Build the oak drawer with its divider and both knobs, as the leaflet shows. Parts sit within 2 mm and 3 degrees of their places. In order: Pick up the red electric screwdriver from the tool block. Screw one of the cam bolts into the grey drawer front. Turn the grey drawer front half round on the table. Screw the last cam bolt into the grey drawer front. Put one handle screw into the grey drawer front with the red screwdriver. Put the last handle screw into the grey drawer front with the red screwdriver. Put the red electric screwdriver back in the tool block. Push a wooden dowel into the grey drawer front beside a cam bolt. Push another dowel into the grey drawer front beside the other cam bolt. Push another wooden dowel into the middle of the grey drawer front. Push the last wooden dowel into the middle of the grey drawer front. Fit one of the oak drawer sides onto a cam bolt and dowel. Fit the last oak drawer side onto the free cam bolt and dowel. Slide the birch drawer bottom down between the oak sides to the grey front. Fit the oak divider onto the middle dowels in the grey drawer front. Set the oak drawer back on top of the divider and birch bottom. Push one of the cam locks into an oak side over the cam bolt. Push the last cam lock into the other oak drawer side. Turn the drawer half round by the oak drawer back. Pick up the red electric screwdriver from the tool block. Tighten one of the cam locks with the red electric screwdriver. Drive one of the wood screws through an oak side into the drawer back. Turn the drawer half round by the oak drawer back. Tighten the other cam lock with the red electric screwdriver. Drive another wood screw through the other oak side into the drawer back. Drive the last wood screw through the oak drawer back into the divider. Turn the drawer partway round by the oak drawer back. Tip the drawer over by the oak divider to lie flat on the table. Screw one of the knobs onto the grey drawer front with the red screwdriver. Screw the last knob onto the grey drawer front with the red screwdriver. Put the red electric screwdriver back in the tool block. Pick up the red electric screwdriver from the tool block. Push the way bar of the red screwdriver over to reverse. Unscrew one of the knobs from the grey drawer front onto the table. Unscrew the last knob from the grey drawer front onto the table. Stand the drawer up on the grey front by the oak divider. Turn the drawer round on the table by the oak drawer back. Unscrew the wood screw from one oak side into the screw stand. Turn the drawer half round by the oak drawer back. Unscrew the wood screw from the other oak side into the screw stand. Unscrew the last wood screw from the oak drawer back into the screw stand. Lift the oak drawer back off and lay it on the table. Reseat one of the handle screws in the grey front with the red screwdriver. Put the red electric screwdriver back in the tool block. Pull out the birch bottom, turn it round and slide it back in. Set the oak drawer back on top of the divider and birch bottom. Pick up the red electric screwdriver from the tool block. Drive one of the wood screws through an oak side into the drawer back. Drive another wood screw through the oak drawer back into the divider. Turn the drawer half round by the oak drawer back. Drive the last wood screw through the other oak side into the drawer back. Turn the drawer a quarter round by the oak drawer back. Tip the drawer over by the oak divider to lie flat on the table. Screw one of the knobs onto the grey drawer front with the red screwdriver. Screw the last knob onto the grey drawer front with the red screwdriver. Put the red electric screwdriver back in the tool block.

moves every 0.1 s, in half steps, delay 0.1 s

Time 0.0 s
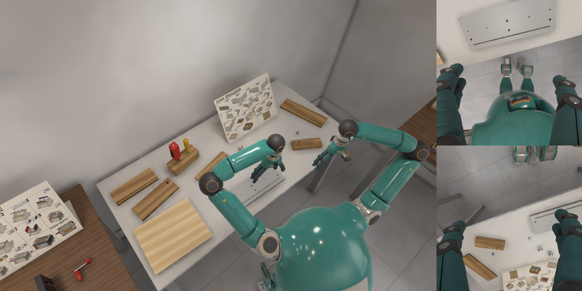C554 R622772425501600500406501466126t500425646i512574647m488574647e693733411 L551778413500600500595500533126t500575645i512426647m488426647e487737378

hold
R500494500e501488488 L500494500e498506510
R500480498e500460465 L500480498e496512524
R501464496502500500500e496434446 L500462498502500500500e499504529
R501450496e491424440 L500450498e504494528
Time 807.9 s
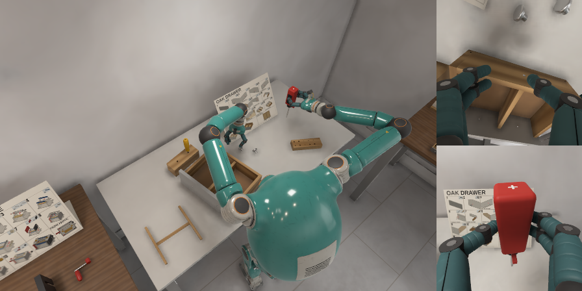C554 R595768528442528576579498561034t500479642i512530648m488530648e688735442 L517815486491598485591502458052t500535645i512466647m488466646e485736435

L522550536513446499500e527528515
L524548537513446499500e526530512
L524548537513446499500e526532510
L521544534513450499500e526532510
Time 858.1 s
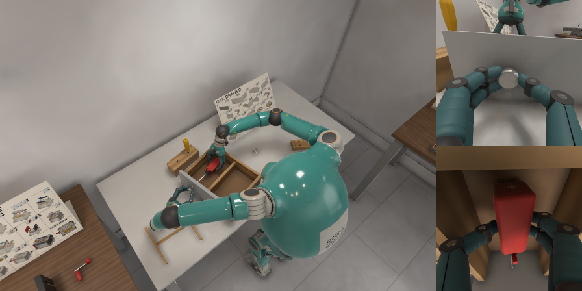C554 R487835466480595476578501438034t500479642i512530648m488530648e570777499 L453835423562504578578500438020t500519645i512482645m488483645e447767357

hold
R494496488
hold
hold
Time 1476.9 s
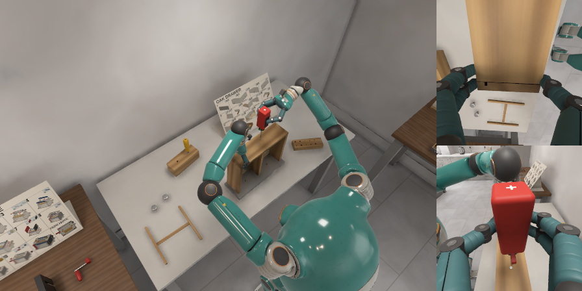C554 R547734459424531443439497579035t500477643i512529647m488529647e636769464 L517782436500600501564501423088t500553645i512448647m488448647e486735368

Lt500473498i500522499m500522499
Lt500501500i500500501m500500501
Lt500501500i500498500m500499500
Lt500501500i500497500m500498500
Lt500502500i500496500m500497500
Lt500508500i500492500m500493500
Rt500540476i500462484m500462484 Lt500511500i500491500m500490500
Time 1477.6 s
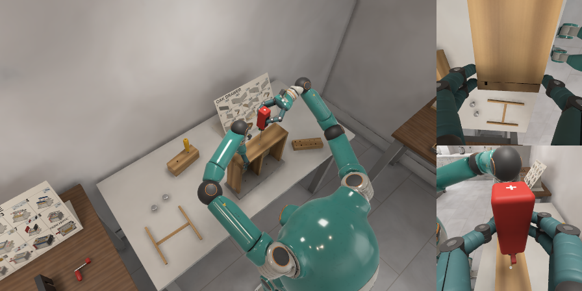C554 R547734459424531443439497579035t500477643i512529647m488529647e636769464 L517781436500600501564501423095t500557645i512445647m488444647e486735368

Lt500507500i500495500m500494500
Lt500502500i500498499
hold
Lt500499500
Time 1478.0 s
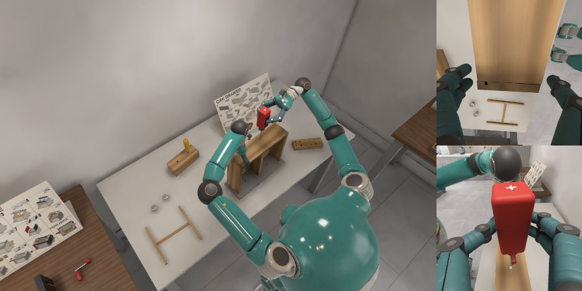C554 R547734459424531443439497579035t500477643i512529647m488529647e636769464 L517781436500600501564501424111t500565645i512438647m488437647e486735368

Lt500499500
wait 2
R506498501503502495500 L500490500
R513496505508506485500 L500478500
R524492510513516472500 L500460500
R535492516517524461500 L500452500
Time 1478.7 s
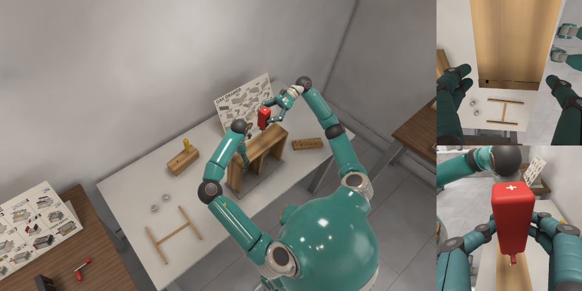C554 R548734460425536445440498580035t500477643i512529647m488529647e637766464 L516779436500600500564500424110t500564645i512437647m488437647e486734368

R544492521521528456500 L500458500
R550496524519532455500 L502472499
R557502528516540459500 L500486500
R568508532515546464500t500540475 L500496500
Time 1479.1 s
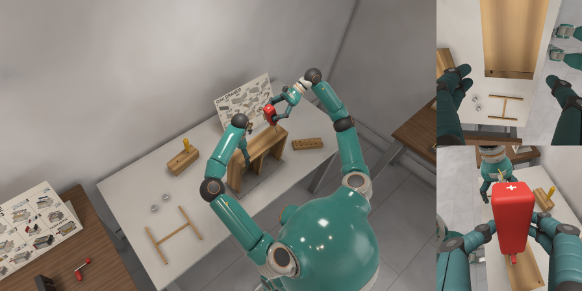C554 R557734464431565467458502591035t500477643i512529647m488529647e643751464 L517771436500600500564500423110t500564645i512437647m488437647e488730368

R578518537512550474500
R581530540510554484500
R579544539509552496500
R576552536509548506500
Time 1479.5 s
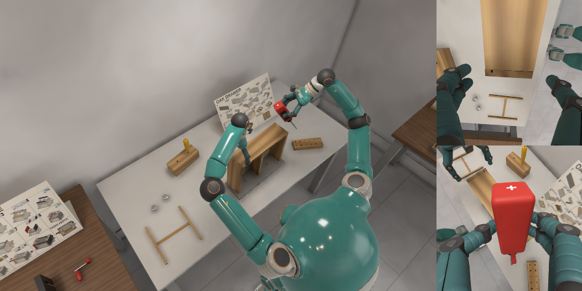C554 R573738473439580498495499600035t500477643i512529647m488529647e658745460 L517770436500600500564500423110t500564645i512437647m488437647e488730368

R560546526507536512500e620486434
R540530515506522512500e594464432
R527522508504516511500e576436423
R519524505504512509500e562398404
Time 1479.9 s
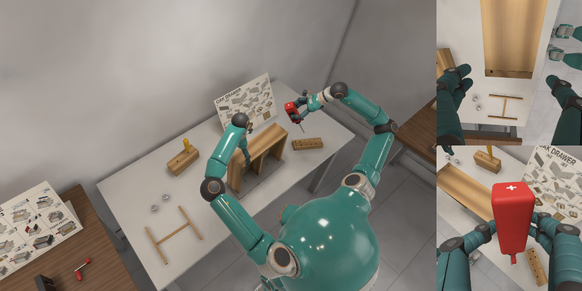C554 R585747479437576518521495598035t500477643i512529647m488529647e683742447 L517770436500600500564500423110t500564645i512437647m488437647e488730368

R521524507506514510500e540374390
R522522511506516512500e518396404
R529524515508518518500e516428413
R537544519512522527500e519452420
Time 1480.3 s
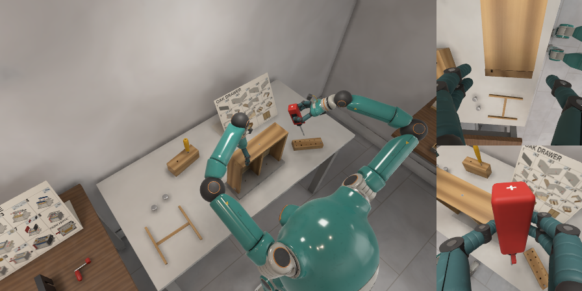C554 R589753481434569529534493594035t500477643i512529647m488529647e692720426 L517770435500600501564501423110t500564645i512437647m488437647e488730368

R544548521516528537500
R545552517519528543500
R540548515521524544500
R528532513515518532500
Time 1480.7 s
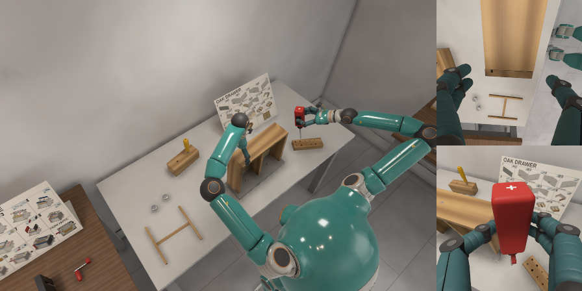C554 R598764486426547548552495585035t500477643i512529647m488529647e695713413 L517770436500600500564500423110t500564645i512437647m488437647e488730368

R517520508510512519500
R507508504504506509500e503508505
hold
hold
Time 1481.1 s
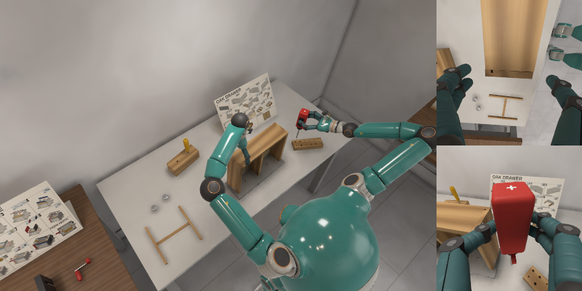C554 R602769488425530559561498579035t500477643i512529647m488529647e697715413 L517770436500600500564500423110t500564645i512437647m488437647e488730368

hold
hold
B501496500
B503489500
B505482500
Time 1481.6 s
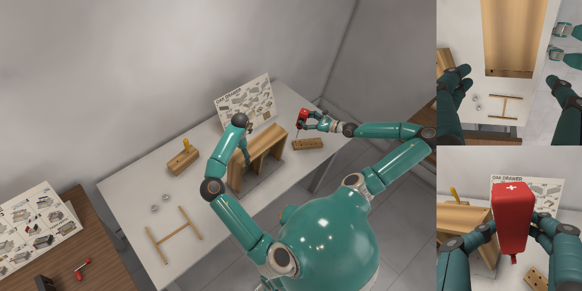C554 R602768488425530559561498579035t500477643i512529647m488529647e697715413 L517770436500600501564500423110t500564645i512437647m488437647e489730368

B507476501
Rt500540474i500462485m500463485 B508471501
B508467501
B509466500
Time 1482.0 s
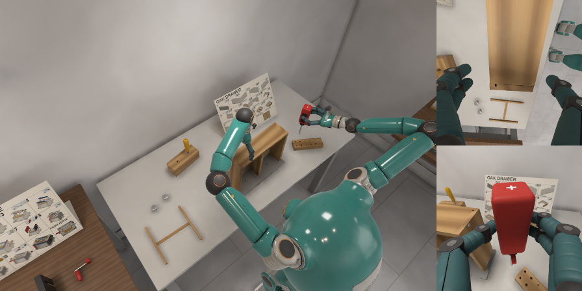C554 R608768496425530558561498579035t500477643i512529647m488529647e703715421 L523770444500600501564500424110t500564645i512437647m488437647e495730376

B509467500
B509469500
B508472501
B506476501
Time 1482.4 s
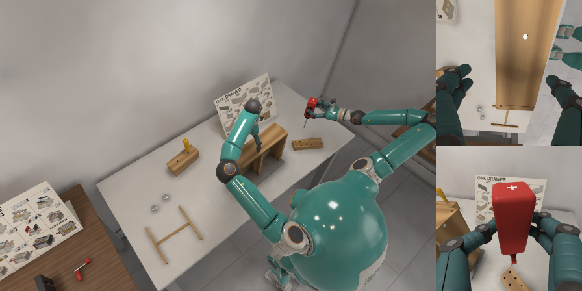C554 R616769507425530558561498579034t500478643i512529647m488529647e712715433 L531770454500600500564500424110t500564645i512437647m488437647e504730388

B504482500
B503489500
hold
hold
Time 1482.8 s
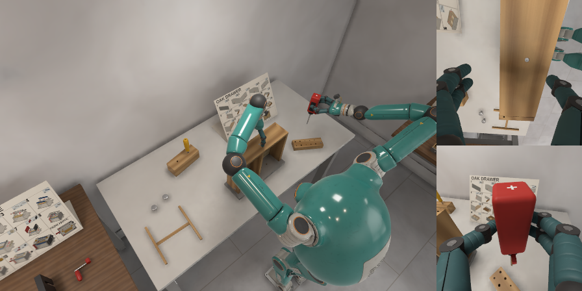C554 R623769515425530558561498580034t500478643i512529647m488529647e717715440 L537770462500600500565500424110t500564645i512437647m488437647e509730394

hold
hold
hold
hold
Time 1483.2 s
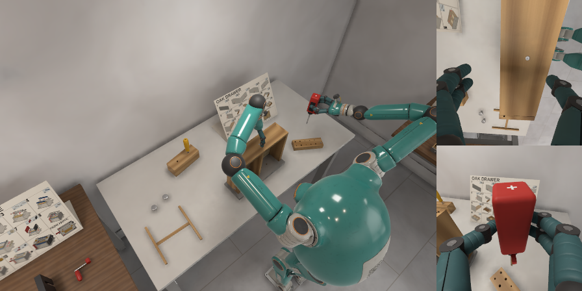C554 R622768515425530558560498580034t500478643i512529647m488529647e717715440 L537770462500600501565500424110t500564645i512437647m488437647e509730394

hold
hold
hold
hold
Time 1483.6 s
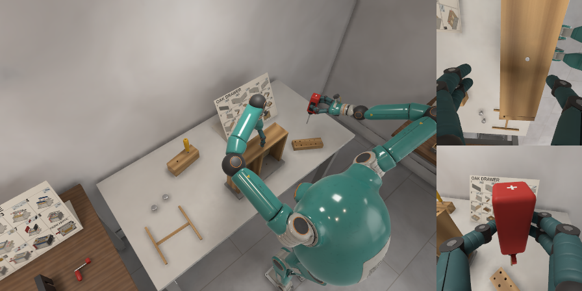C554 R622768515425530558561498580034t500478643i512529647m488529647e717715440 L537770462500600500565500424110t500564645i512437647m488437647e509730394

L509498498
L518496494500502500500
L531492489
L538488486500502500500
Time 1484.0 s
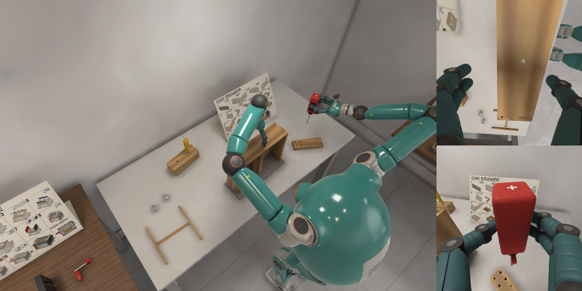C554 R622768515425530558561498580034t500478643i512529647m488529647e717715440 L539770462500600500564500423110t500564645i512437647m488437647e509729395

L533490489
L522494493498502500500
L512498494
hold
